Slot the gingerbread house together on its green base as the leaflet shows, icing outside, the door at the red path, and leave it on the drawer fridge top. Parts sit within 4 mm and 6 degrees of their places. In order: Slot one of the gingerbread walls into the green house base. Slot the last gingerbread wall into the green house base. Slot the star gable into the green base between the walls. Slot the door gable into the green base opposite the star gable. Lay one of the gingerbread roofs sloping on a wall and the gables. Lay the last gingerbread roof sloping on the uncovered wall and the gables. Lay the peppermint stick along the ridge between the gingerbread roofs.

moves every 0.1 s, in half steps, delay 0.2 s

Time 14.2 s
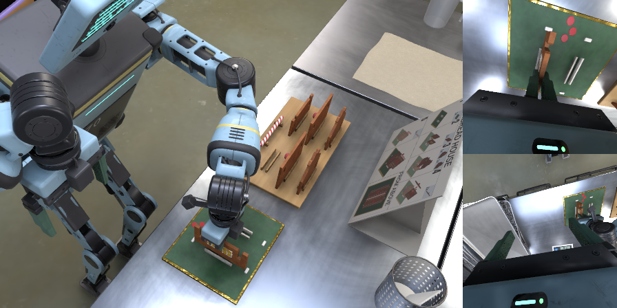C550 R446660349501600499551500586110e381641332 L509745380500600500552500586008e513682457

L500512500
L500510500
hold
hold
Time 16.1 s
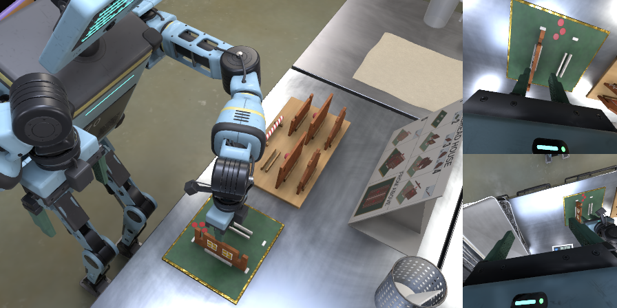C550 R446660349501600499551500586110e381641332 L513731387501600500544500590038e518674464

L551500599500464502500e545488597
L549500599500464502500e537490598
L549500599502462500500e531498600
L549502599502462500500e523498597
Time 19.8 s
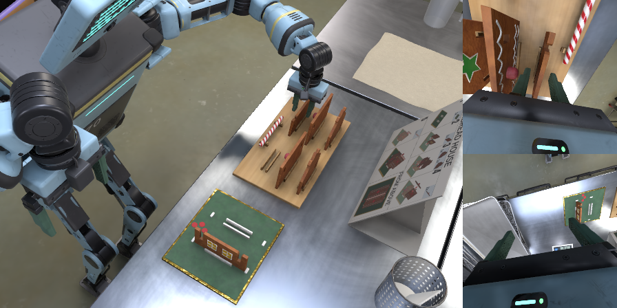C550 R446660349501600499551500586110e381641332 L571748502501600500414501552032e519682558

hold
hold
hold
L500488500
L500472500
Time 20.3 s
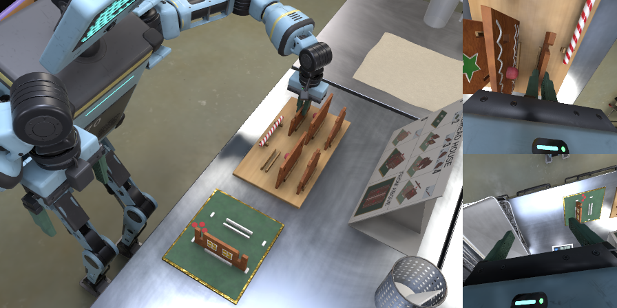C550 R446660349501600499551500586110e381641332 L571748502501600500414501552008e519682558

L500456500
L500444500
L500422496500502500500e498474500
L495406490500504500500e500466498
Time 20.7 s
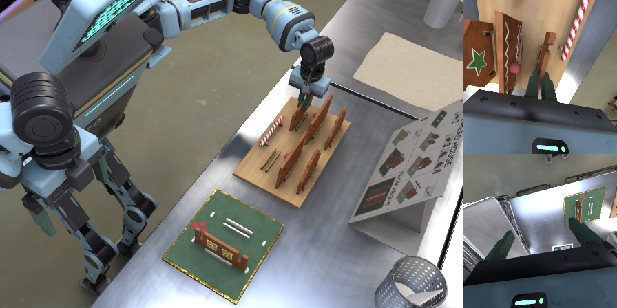C550 R446660349501600499551500586110e381641332 L571739502501600500414501552008e518680559

L484408469500514500500
L472426446500524500500
L467452428500530500500
L462476419500534500500
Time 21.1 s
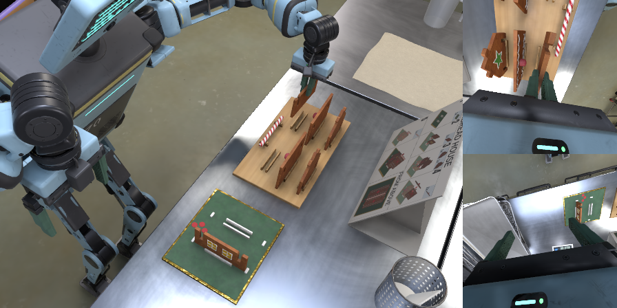C550 R446660349501600499551500586110e381641332 L568721496501600499420502560008e520674556

L458494417502536500500
L458498417500538500500e522486450
L458500415500538502500e522486448
L458500417500536502500e520484444
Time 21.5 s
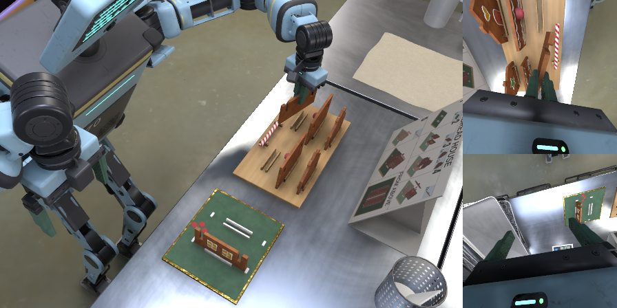C550 R446660349501600499551500586110e381641332 L560718481502600500436501577008e523672550

L458500415500536500500
L460500417500536500500
L458498417500538500500
L458500419498536500500
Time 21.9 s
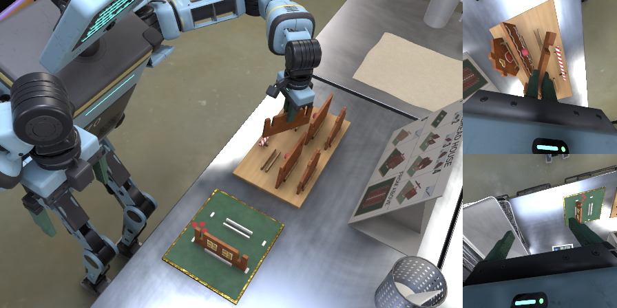C550 R446660349501600499551500586110e381641332 L550717460501600500463500593008e529669534

L458500417498536500500e513490429
L460500417500536500500e509488425
L460498415500538500500e504492421
L460500417500536500500e500494422
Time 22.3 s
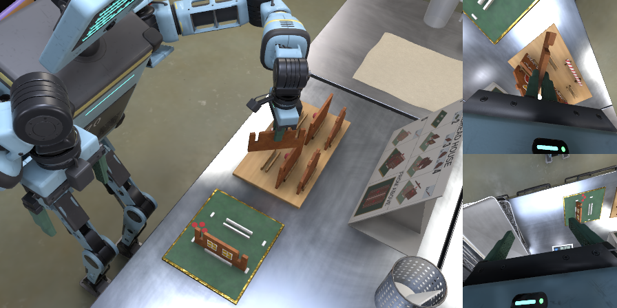C550 R446660349501600499551500586110e381641332 L543717444501600500486501599008e531668523

L458498417500536500500
L458498417500536500500
L458502417500538500500
L460504417498538500500
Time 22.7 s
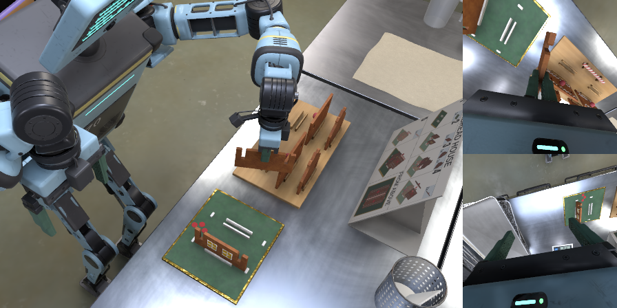C550 R446660349501600499551500586110e381641332 L533717424501600500517500599008e531666501

L460514417498536500500
L460532421500534500500e478514423
L469552438500526498500e482520439
L479566459500518498500e489532459
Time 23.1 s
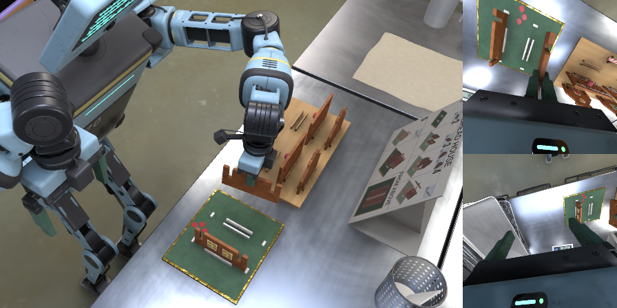C550 R446660349501600499551500586110e381641332 L524721406500600500543500590008e527669483

L490570479498510500500e496536478
L495574492e501538490
L500560496498502500500
L498548500
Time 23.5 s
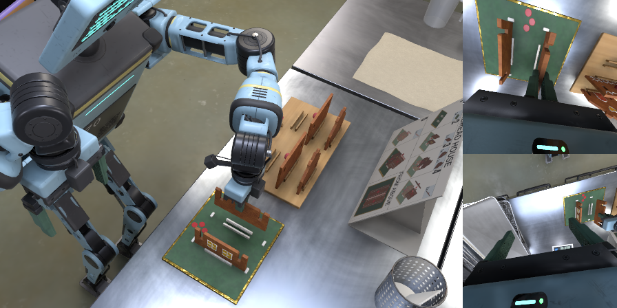C550 R446660349501600499551500586110e381641332 L521735400501600500551500586008e526676477

L500526500
hold
hold
hold
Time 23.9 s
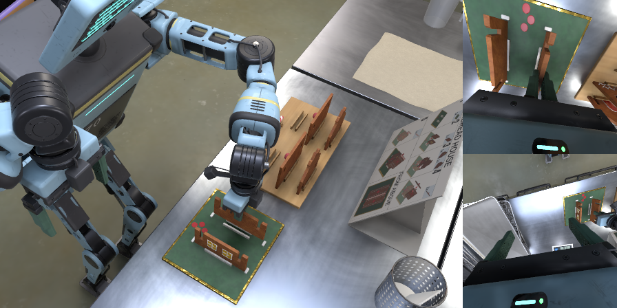C550 R446660349501600499551500586110e381641332 L521742400501600499551500586008e526680477

L500502500
L500506500
L500510500
L498510500
L498510500
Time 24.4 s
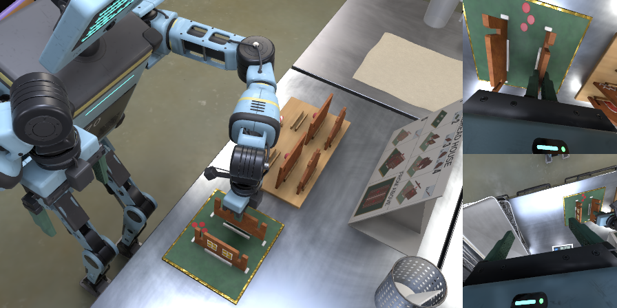C550 R446660349501600499551500586110e381641332 L521743400501600499551500586008e526680477

L500510500
L500510500
L500510500
L500510500
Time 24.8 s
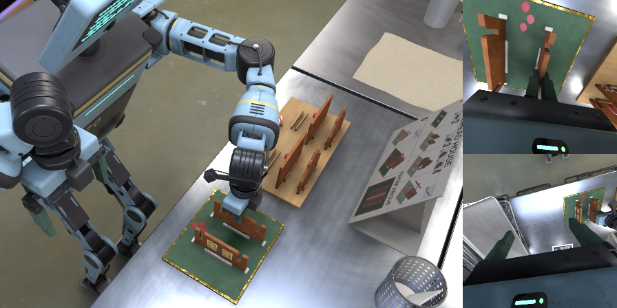C550 R446660349501600499551500586110e381641332 L521746400501600499551500586008e526682476

L500510500
L500508500
hold
hold
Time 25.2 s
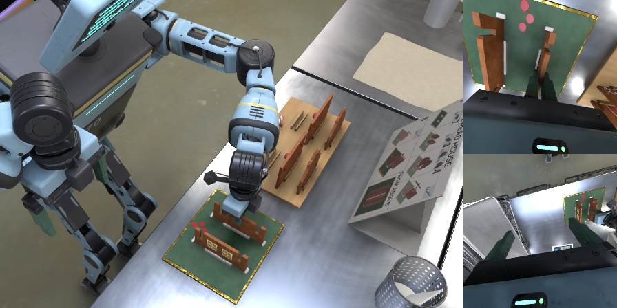C550 R446660349501600499551500586110e381641332 L521748400501600499551500586008e526683476

L500502500500500500530
hold
hold
hold
hold
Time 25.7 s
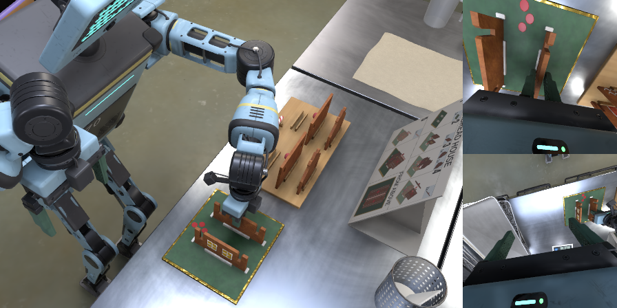C550 R446660349501600499551500586110e381641332 L521748400501600499551500586025e526683476

hold
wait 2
L500478500
L502454502500498500500
L509430509500494500500e503458512
